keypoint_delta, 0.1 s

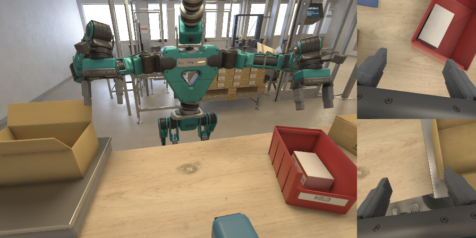R -236 194 498, 4 89 -45, -100 0 -8, 86. L 465 249 548, 5 87 -49, -100 1 -8, 92. Camera 443, -1 47 88, 100 2 0

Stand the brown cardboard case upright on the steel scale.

R525489535504500501495500500 L500500500
